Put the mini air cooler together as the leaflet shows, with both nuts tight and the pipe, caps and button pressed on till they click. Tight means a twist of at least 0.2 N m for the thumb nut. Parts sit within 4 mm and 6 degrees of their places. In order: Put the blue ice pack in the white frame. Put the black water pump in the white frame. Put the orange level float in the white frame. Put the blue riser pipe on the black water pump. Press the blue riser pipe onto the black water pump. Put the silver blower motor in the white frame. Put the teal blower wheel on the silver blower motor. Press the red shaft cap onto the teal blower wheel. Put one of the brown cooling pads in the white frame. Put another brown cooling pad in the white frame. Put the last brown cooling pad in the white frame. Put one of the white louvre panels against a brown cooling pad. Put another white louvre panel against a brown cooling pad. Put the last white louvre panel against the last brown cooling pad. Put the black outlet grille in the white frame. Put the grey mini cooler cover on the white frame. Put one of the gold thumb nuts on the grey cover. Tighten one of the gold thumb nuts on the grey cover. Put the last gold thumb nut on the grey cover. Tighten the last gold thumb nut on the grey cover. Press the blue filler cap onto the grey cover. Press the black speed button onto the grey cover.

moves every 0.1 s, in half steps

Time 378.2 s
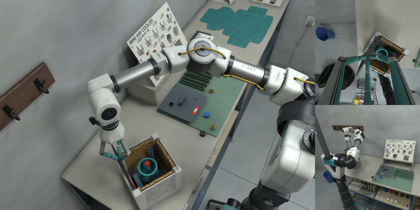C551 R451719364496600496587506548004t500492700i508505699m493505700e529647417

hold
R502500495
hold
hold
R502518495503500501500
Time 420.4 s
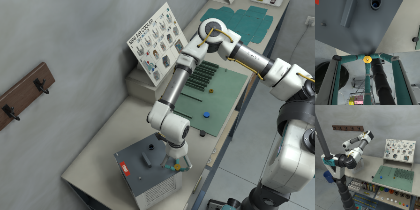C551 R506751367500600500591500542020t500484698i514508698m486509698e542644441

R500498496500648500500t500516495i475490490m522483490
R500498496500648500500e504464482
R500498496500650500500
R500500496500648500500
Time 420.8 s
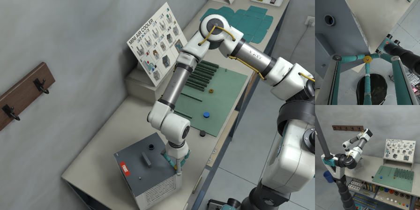C551 R506751367500600500590500456020t500484698i514508698m486509698e542638437

R500500496500648500500
R500498496500648500500
R500500496500650500500
R498500496500642500500e505458468
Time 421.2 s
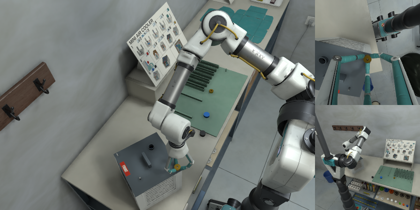C551 R506751367500600500513500401020t500483698i514508698m486508698e543632433

R498498496500600500500
R498498496500552500500
hold
Ri475491490
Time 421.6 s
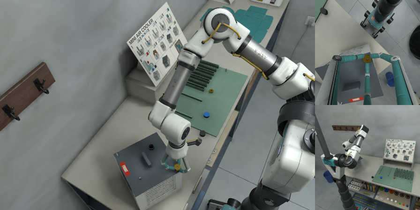C551 R506751367500600500469500405020t500483698i514508698m486508698e543627430

hold
Rt500513496i481493493m517488493
Rt500504499i494498498m506496498
R498496496500492500500t500499500i501500500m499500500
R498496496500450500500t500499500i501501500m499500500
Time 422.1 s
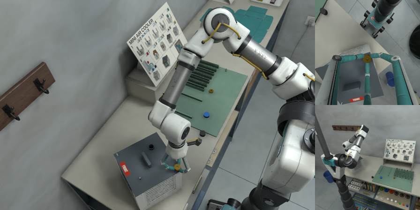C551 R506751367500600500469500405022t500482699i515508698m485509699e543627430

R501496497500402500500t500499500i501501500m498501500
R501498497500368500500t500499500i501501500m498501500
R501498497500354500500t500497500i503502500m497502500
R501498497501352502500i502501500
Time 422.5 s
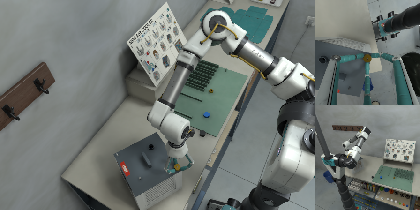C551 R506751367500600499534499406028t500479699i517510699m482510699e543634435

R501498497501352502500i502501500m498502500
R501498497501352502500t500499500i502501500m498502500e498536522
R501498497502352499500t500498501i503501501m498502501
R501498497502350499500i502501501m498501501
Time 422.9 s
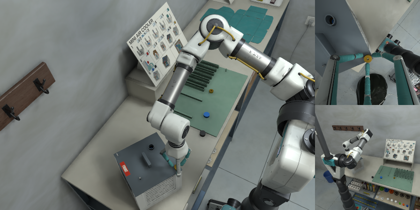C551 R506751367500600500594500466034t500477699i520512699m480512699e542640439

R503498496500350500500t500498500
R503498496500350500500t500499500i501501500e500528516
R503498496500352500500
R501498497501352502500
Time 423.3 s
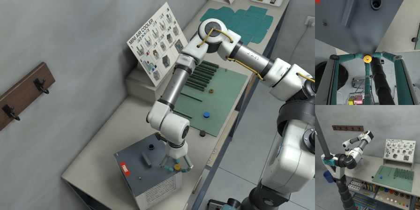C551 R506750367500600500585500552037t500475699i522513700m478512700e542646441

R501498497500352500500
R501498497500350500500
R501498497500350500500e501522511
R501498497500350500500
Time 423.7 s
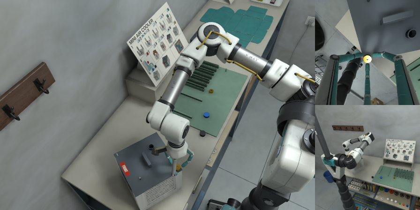C551 R506750367500600500514500599038t500475699i522513700m478512700e541651443

R501498497500352500500
R503498496500352500500
R501498497500352500500e501522511
R501498497500350500500
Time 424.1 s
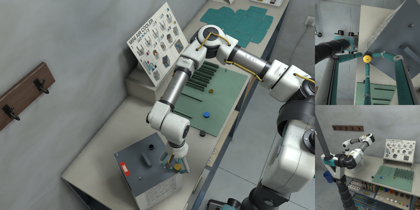C551 R506750367500600500432500573038t500475699i522513700m478512700e541655445

R500498496500350500500
R500498496500350500500e501518506
R501498497500352500500
R501498497500352500500
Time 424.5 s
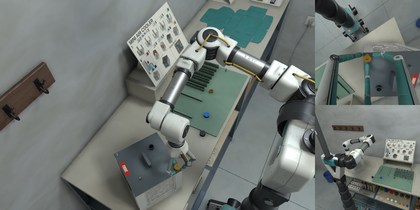C551 R506750367500600500400500493038t500475699i522513700m478512700e541658446

R503498496500360500500
R501498497500400500500
R501498497500446500500
hold
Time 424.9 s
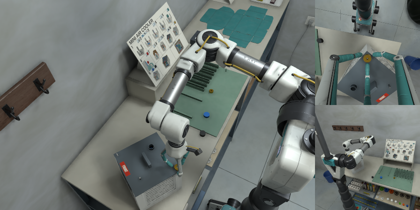C551 R506750367500600499424500435038t500475699i522513700m478512700e542660447

hold
hold
R501500497t500503500i497498500m503498500
Rt500505500i496497500m505497500
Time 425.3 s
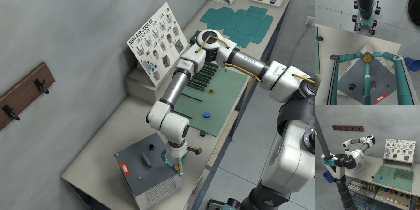C551 R506750367500600500426500433034t500477699i520512700m480511700e542660447

R501502497t500505500i496497500
R503502496t500505500i495498500m504498500
R503504496t500504499i495498499m505497499
R500504496501508502500t500510497i487493496m513492496e500496500
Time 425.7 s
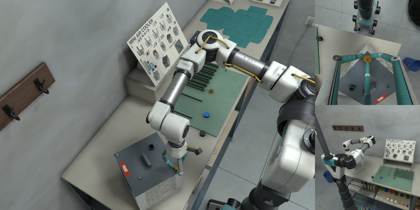C551 R506751367500600500426500433023t500482699i515509699m485509700e541661447

R500502496501550502500t500514495i482489493m519489493e501488497
R500500496500596500500m519490492
R502500495500632500500t500515495i480490492m519490492
R502500495500646500500t500516495i479490492m520489492
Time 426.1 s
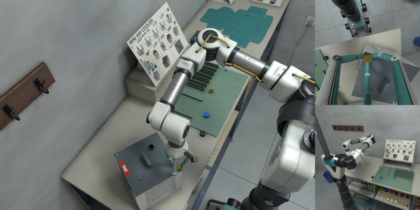C551 R506751367500600500402500482020t500483698i515508699m487508699e541659446

R502500495500650500500i478489491m520489491e501484497
R500500496500650500500
R500500496500650500500i479489492
R500500496500650500500i480489492m520489492
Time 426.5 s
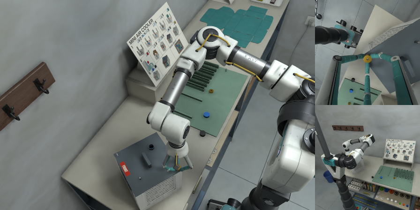C551 R506751367500600500424500565020t500484698i514508699m486508699e541656445

R500500496500650500500e503480496
R498500496500650500500
R498500496500650500500
R498500496500650500500
